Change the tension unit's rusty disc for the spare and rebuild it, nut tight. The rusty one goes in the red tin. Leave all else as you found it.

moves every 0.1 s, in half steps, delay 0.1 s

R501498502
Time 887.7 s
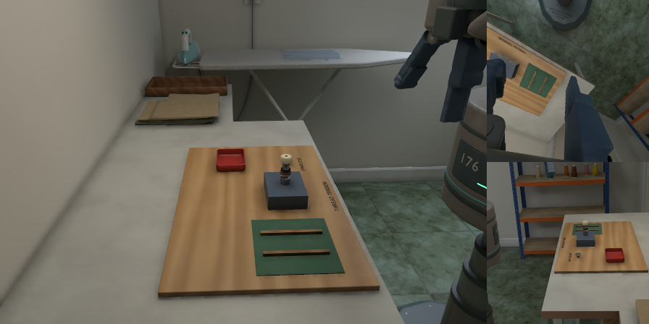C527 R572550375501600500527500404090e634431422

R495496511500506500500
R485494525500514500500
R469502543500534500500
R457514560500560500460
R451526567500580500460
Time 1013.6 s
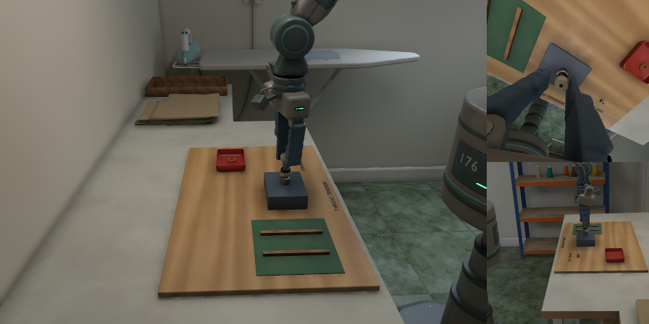C527 R524596438500600500473500596032e586459441

R500498500500488500500
R498498501500472500500
R494498500500436500500
R491496494500402500500
R492496491500386500500
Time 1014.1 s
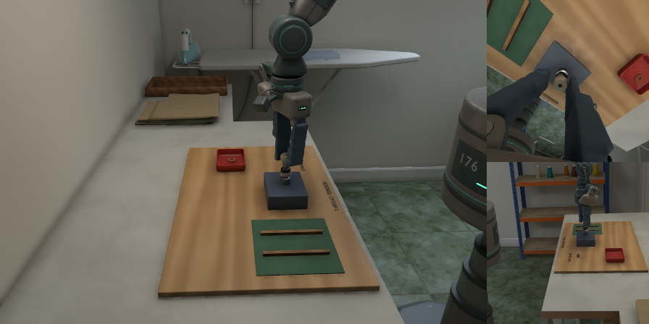C527 R523597438500600500451500587032e586459441

R495498488502382501500
R498498487501382502500
R500498485500382500500
R503496485500380500500
R506498486500380500500
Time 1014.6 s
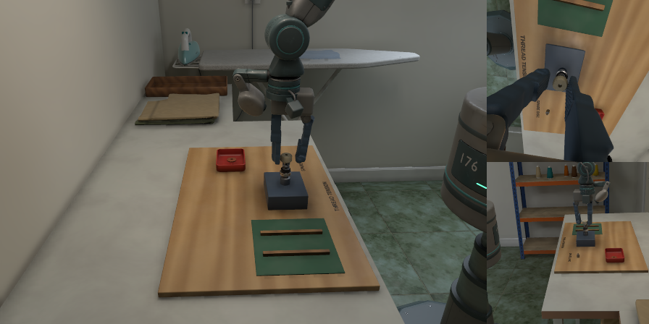C527 R522596436500600500400500500032e585460439

R509498488502382500500
R510498489502382501500
R513496490500382500500
R515496493500382500500
R516498496500382500500
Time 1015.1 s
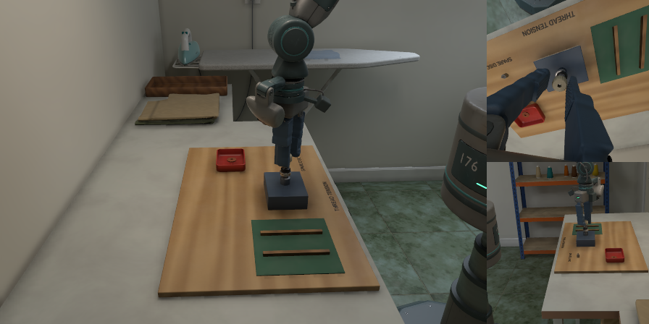C527 R523596432500600500454500411032e586459437

R516498500500384500500
R516498503502384500500
R515496507502384500500
R512496507500386500500
R511498509500386500500
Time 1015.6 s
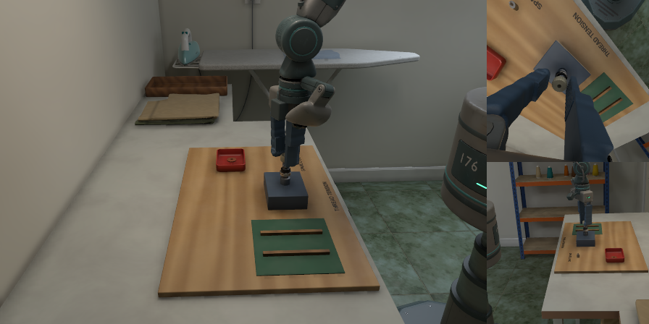C527 R527596433500600500555500417032e587457438

R508498511501386499500
R506498513503386501500
R503498514503386501500
R502498514502388500500
R497496512500388500500
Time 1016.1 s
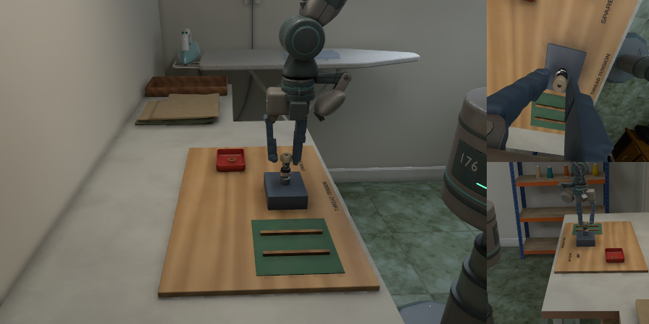C527 R528597436500600500600500505032e588457439

R495496509500390500500
R495498506502410501500
R494498501502436501468
R499498499500468500500
R502498499500490500500
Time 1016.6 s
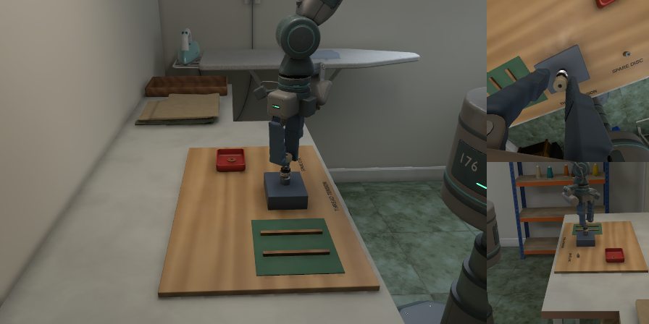C527 R527596438500600500559500581026e587458441

hold
hold
hold
R503498498500526500500
R507498495498556501500
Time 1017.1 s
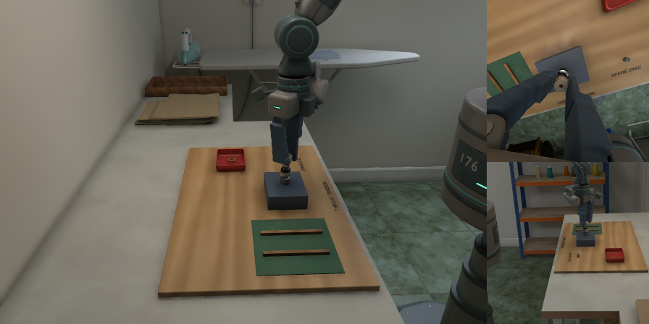C527 R527596438500600500559500581023e587458441

R507498492498584501500
R507498490499600501500
R505498489499608502500
R503498488499610502500
R500498490498612502500
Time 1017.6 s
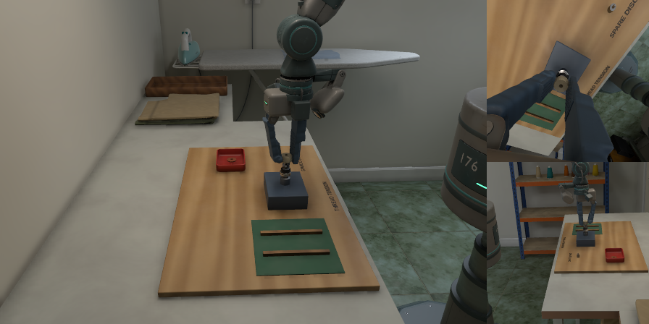C527 R528597436500600500599500510023e587457439

R500498490498612502500
R498498490498610502500
R496498491498610501500
R495498493498612501500
R493498496499612501500
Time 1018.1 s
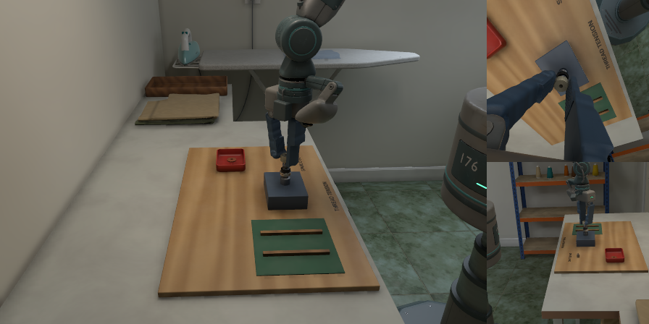C527 R527597433500600500561500421022e587458438

R492498497499612502500
R492498499498612499500
R492498501498614500500
R492498504498614502500
R493498506501614502500
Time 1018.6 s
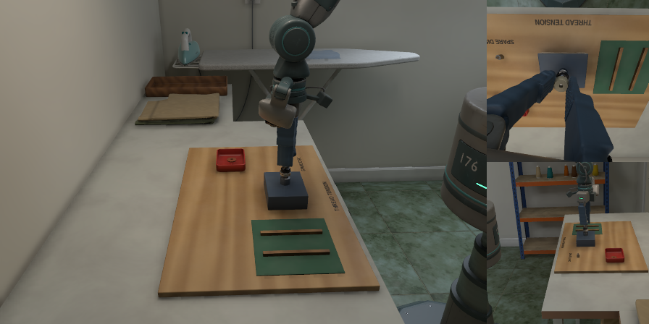C527 R524597433501600500464500407022e586459438

R495498507500614500500
R498498510498614501500
R500498510499616502500
R502498510500616500500
R503498511500614500500
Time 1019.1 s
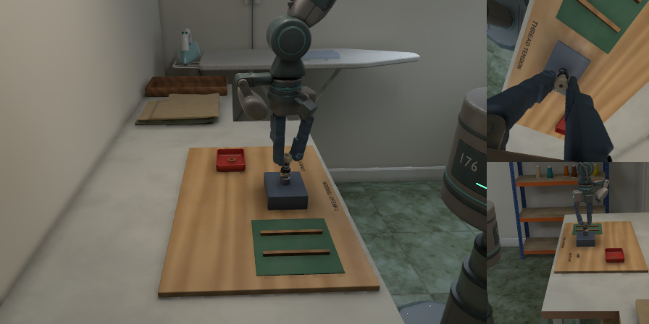C527 R522597435500600500400500495022e585460439

R505498510500614500500
R507498509498614498500
R509498507497614499500
R510498505499610498500
R510498504500592500500
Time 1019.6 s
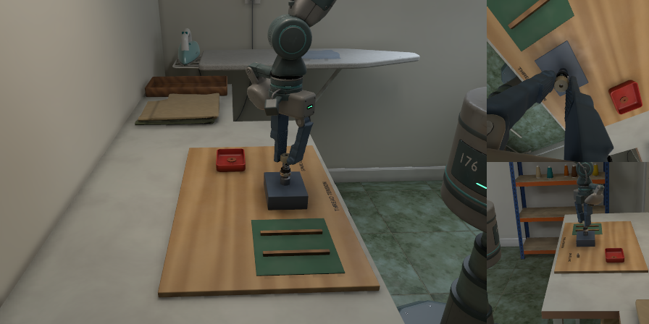C527 R523597438500600500444500583022e586459440

R508498503500566500500
R506498501498536499500
hold
hold
R502498499500500500510
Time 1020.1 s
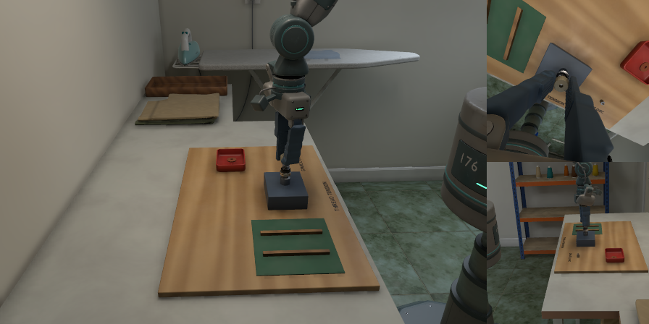C527 R524597438500600500473500596022e586459441

R502498501500498500509
R499498502500488500500
R498496501500472500500
R494496498500436500500
R491496494500402500500
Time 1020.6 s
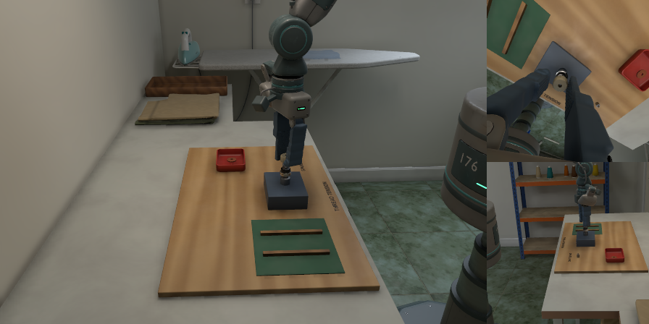C527 R524597439500600500459500591031e586459441

R492498491500386500500
R495498488502382501500
R499498486501382502500
R500496485501380502500
R503498485500380500500
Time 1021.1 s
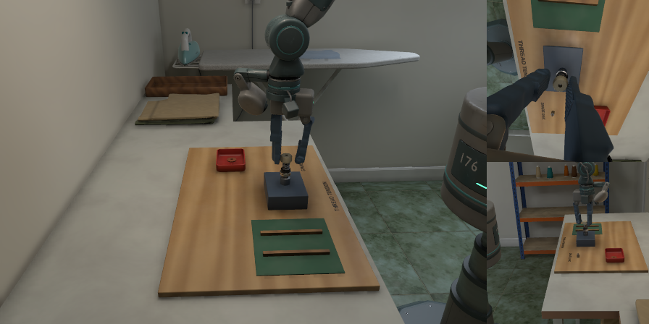C527 R522597436500600500401500511031e585460440

R504498486500382500500
R509498488502382500500
R511496490502382501500
R513496490500382500500
R515498493500382500500
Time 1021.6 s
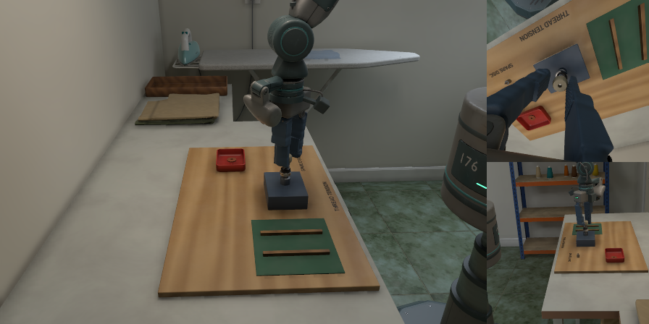C527 R523597433500600500444500417031e585459438

R516498496500382500500
R516498500502384499500
R516498503502384500500
R513498504502384500500
R512496507500386500500
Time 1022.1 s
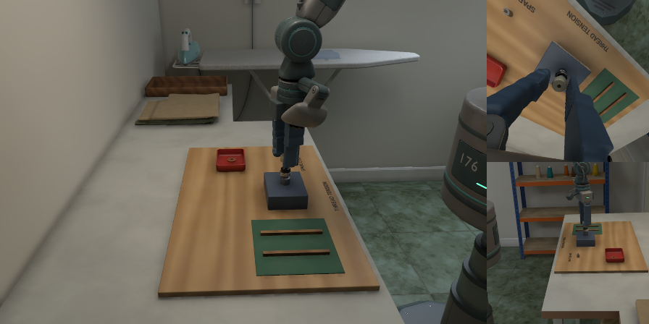C527 R527597432500600500546500411031e587458437

R511498509500386500500
R510498513501386499500
R506498513502386499500
R503496514502386499500
R502498514500386502500
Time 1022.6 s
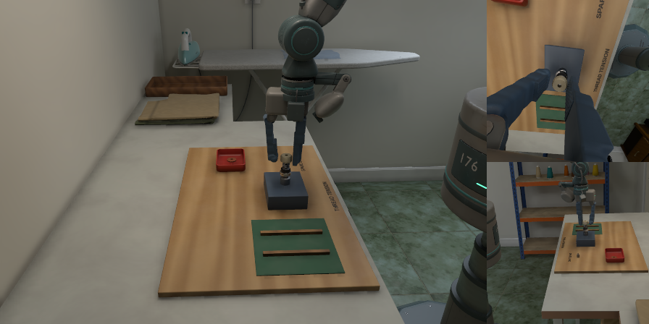C527 R528597435500600500600500495031e588457439

R499498512500386502500
R495496509502392501500
R493496505503412499500
R494498501502438501469
R499498499500466500500
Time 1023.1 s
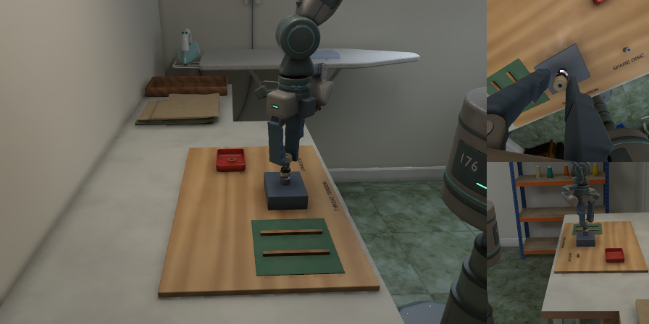C527 R527597438500600500562500579030e587458441

hold
hold
hold
hold
R503498498499528503500
R505498497499556503500
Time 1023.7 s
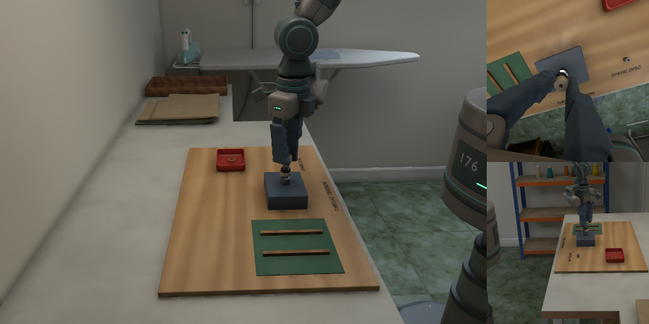C527 R527597438501600500558500582023e587458440

R507498492498584501500
R506498491499600501500
R505498489499608502500
R503498488497610501500
R500498490498610502500
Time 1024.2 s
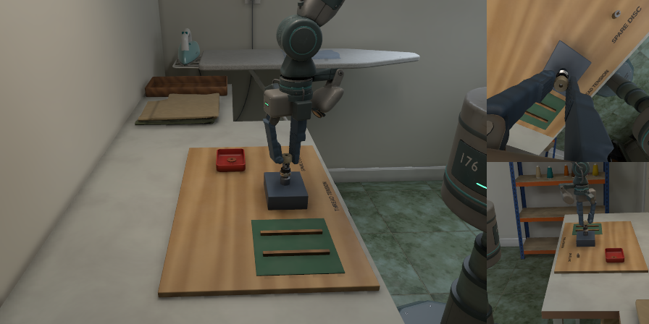C527 R528597436501600501599499510023e587457439

R498498490498610502500
R496498491498612502500
R494498492499612503500
R494498495498612501500
R493498496499612501500
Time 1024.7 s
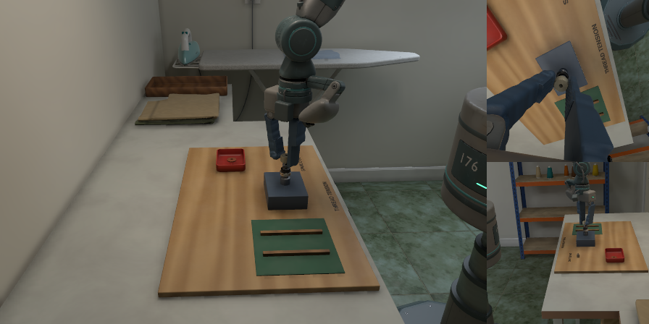C527 R527597433501600500561500421023e587458438

R492498497499612502500
R492498499499612502500
R494498501500612502500
R494498504498614502500
R495498505499614502500
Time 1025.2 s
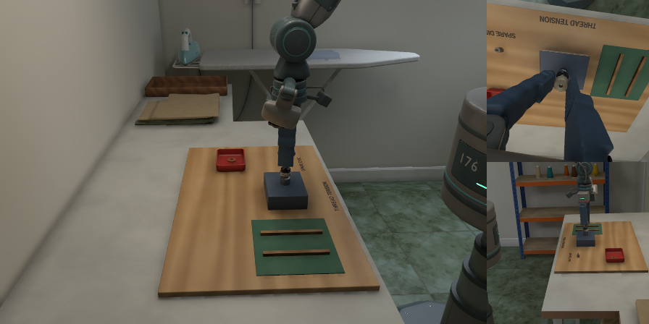C527 R524597433500600500474500403023e586459438

R496498509498614501500
R498498510498614501500
R500498510499616502500
R502498510500616500500
R504498509500616500500
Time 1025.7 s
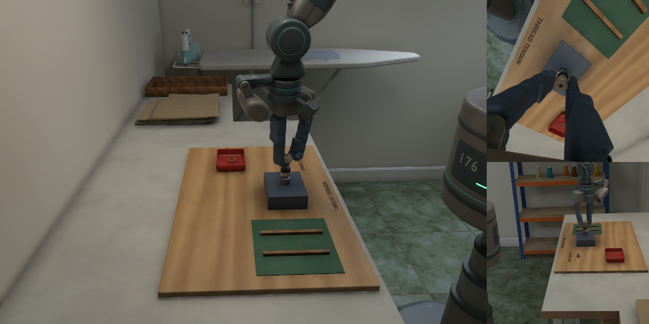C527 R522597435500600500401500485023e585460439

R505498510500614500500
R508498509500614500500
R509498507498614501500
R510498505498610501500
R511498503499592499500
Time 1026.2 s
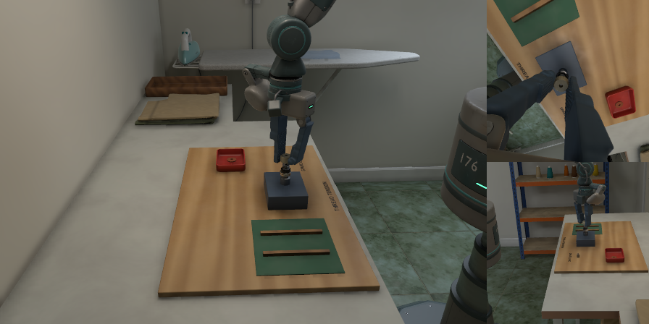C527 R523597438499600500437500578023e586459441

R509498501498566499500
R506498501498536499500
hold
R502498499
hold
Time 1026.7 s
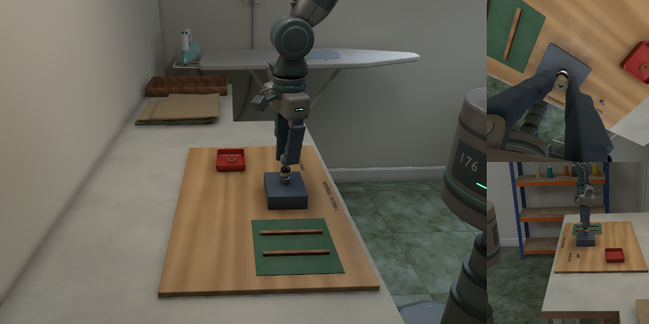C527 R524597438500600500473500596023e586459441

R502498499500500500510
R502498499500500500508
R502498499500498500500
R500498500500488500500
R498498501500472500500
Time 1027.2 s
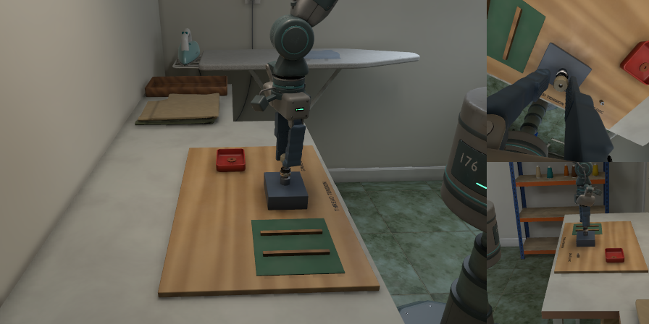C527 R524597438500600500472500596031e586459441

R494496498500436500500
R491496494500404500500
R492498491500386500500
R495498488502382501500
R498498487501380502500
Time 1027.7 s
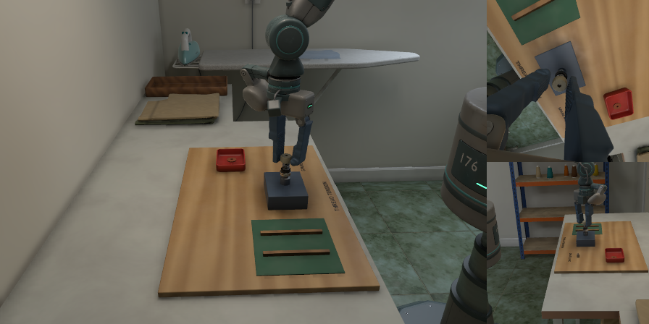C527 R522597437500600500414500552031e585460440

R500496485501380502500
R503498485502380500500
R506498486502382500500
R509498488500382500500
R511496490500382500500
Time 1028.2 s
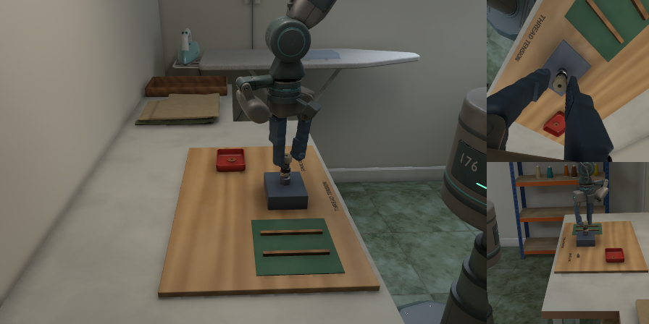C527 R522597434500600500415500448031e585460438

R513496490500382500500
R515498493500382500500
R516498496502382499500
R516498500502384499500
R514496501500384500500
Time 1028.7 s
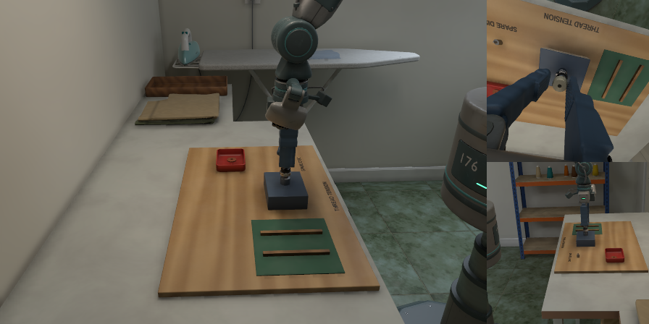C527 R525597432500600500505500400031e586459437

R513496506500384500500
R512498509502386501500
R512498511502386501500
R510498510500386500500
R507498512502386499500
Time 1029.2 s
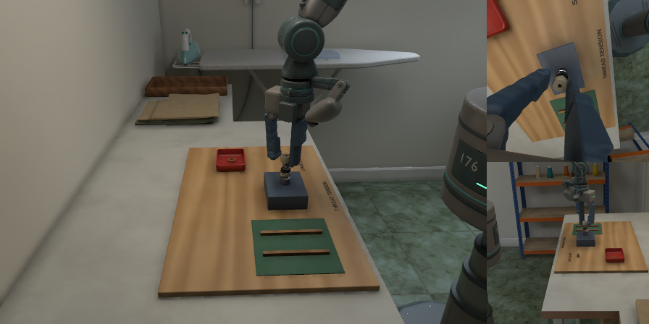C527 R528597434500600500589500455031e587457438

R503498514502386499500
R502498514502386500500
R497496512500388500500
R495496509500392500500
R495498506502412501500
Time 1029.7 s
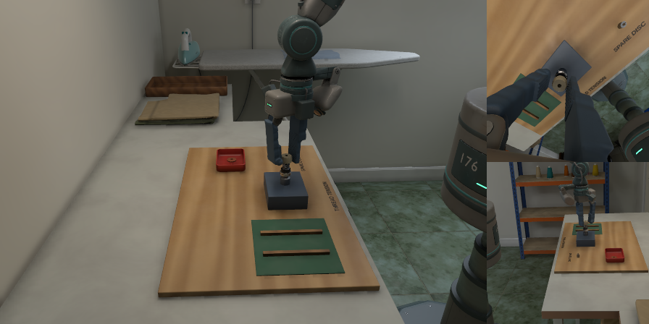C527 R527597438500600499579500561031e587457441

R496498502502436501469
R499498499501466501500
R499498498500488500500
hold
hold
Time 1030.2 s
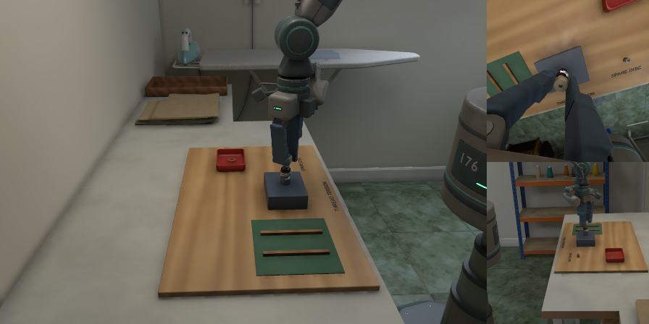C527 R527597438501600500557500582023e587458440

hold
R503498498499528503500
R504498495498558501500
R505498493498584501500
R506498491499600501500
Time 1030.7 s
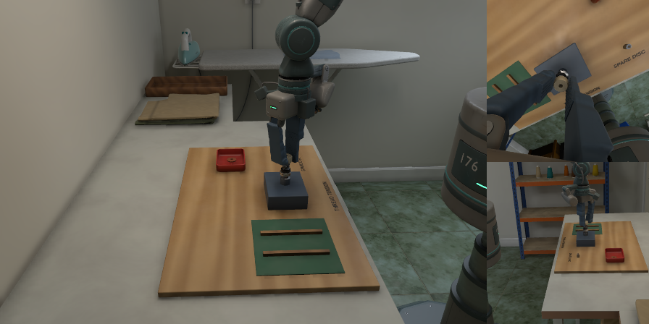C527 R527597437500600500577499564023e587458440

R504498491499610502500
R502498490499612502500
R500498490498612502500
R498498490498612502500
R496498491498612502500
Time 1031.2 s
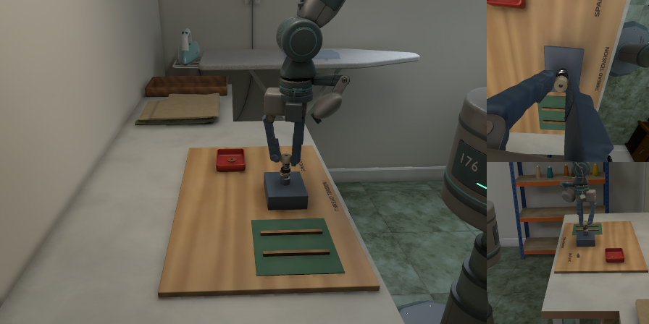C527 R528597434501600500592499461023e587458438

R494498492499612503500
R494498495499612503500
R493498496499612501500
R492498497499612502500
R491498501499612502500
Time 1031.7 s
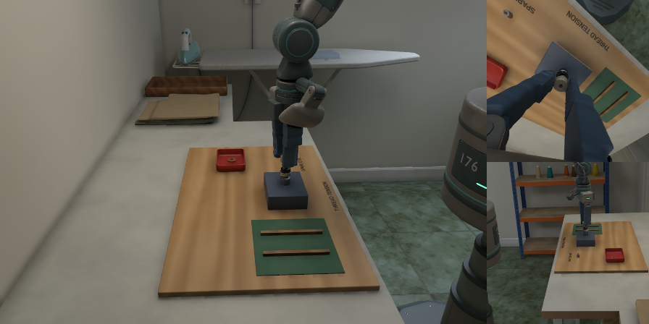C527 R526597433501600500524500403023e586459438

R491498503500612502500
R492498504500614502500
R493498506499614502500
R496498509499614503500
R498498510498614501500
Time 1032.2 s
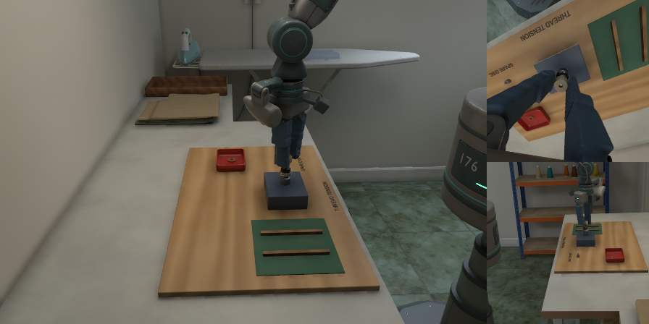C527 R523597433500600500429500429023e585460438

R500498510499614502500
R502498510499616502500
R503498511499616502500
R505498510500614500500
R507498509500614500500
